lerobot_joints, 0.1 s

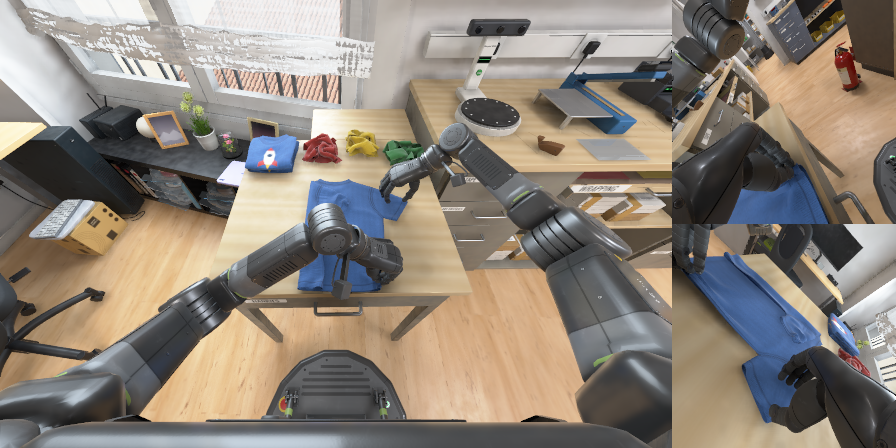R joints 70 31 -61 55 100 -76 -77, 591 -186 807, 6 2 -100, -1 100 2, 36, tips 14 21 125, 21 72 126, 4 73 125, -12 73 122, -28 75 110. L joints 42 11 -57 110 54 -78 -17, 329 -108 810, 0 -8 -100, -1 100 -8, 0, tips 14 -41 125, 21 -51 126, 4 -50 127, -13 -47 121, -28 -49 109. Torso joints 245. Base. Head 0 49. Camera 112 -1 1324, 59 0 -80, 0 -100 0
{"right_j1.pos": 70.2, "right_j2.pos": 30.7, "right_j3.pos": -61.3, "right_j4.pos": 55.0, "right_j5.pos": 100.3, "right_j6.pos": -76.0, "right_j7.pos": -77.0, "right_grip.pos": 38, "right_thumb_x.pos": 14.5, "right_thumb_y.pos": 20.8, "right_thumb_z.pos": 124.5, "right_index_x.pos": 21.3, "right_index_y.pos": 71.8, "right_index_z.pos": 125.6, "right_middle_x.pos": 3.6, "right_middle_y.pos": 72.6, "right_middle_z.pos": 125.4, "right_ring_x.pos": -12.4, "right_ring_y.pos": 72.7, "right_ring_z.pos": 121.7, "right_little_x.pos": -27.7, "right_little_y.pos": 74.8, "right_little_z.pos": 109.5, "left_j1.pos": 42.2, "left_j2.pos": 10.9, "left_j3.pos": -57.1, "left_j4.pos": 110.4, "left_j5.pos": 54.2, "left_j6.pos": -77.8, "left_j7.pos": -16.7, "left_grip.pos": 0, "left_thumb_x.pos": 14.2, "left_thumb_y.pos": -40.7, "left_thumb_z.pos": 124.8, "left_index_x.pos": 21.2, "left_index_y.pos": -51.3, "left_index_z.pos": 125.9, "left_middle_x.pos": 4.0, "left_middle_y.pos": -50.1, "left_middle_z.pos": 126.6, "left_ring_x.pos": -12.6, "left_ring_y.pos": -46.7, "left_ring_z.pos": 121.2, "left_little_x.pos": -27.8, "left_little_y.pos": -49.0, "left_little_z.pos": 109.2, "t1.pos": 245.0, "forward.pos": 0.0, "left.pos": 0.0, "turn_left.pos": 0.0, "pan.pos": 0.0, "tilt.pos": 48.7}

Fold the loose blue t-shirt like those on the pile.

{"right_j1.pos": 69.3, "right_j2.pos": 30.1, "right_j3.pos": -60.5, "right_j4.pos": 52.7, "right_j5.pos": 101.5, "right_j6.pos": -76.5, "right_j7.pos": -79.5, "right_grip.pos": 38, "right_thumb_x.pos": 13.8, "right_thumb_y.pos": 20.8, "right_thumb_z.pos": 123.8, "right_index_x.pos": 21.3, "right_index_y.pos": 71.8, "right_index_z.pos": 125.6, "right_middle_x.pos": 3.8, "right_middle_y.pos": 73.0, "right_middle_z.pos": 125.4, "right_ring_x.pos": -12.3, "right_ring_y.pos": 72.7, "right_ring_z.pos": 121.7, "right_little_x.pos": -27.6, "right_little_y.pos": 75.0, "right_little_z.pos": 109.5, "left_j1.pos": 42.2, "left_j2.pos": 10.9, "left_j3.pos": -57.1, "left_j4.pos": 110.5, "left_j5.pos": 54.2, "left_j6.pos": -77.8, "left_j7.pos": -16.7, "left_grip.pos": 0, "left_thumb_x.pos": 17.4, "left_thumb_y.pos": -65.5, "left_thumb_z.pos": 114.1, "left_index_x.pos": 19.8, "left_index_y.pos": -37.9, "left_index_z.pos": 120.5, "left_middle_x.pos": 4.8, "left_middle_y.pos": -40.4, "left_middle_z.pos": 121.6, "left_ring_x.pos": -12.6, "left_ring_y.pos": -46.6, "left_ring_z.pos": 121.1, "left_little_x.pos": -27.7, "left_little_y.pos": -48.9, "left_little_z.pos": 109.2, "t1.pos": 245.0, "forward.pos": -0.1, "left.pos": -0.1, "turn_left.pos": 0.0, "pan.pos": 0.1, "tilt.pos": 48.7}
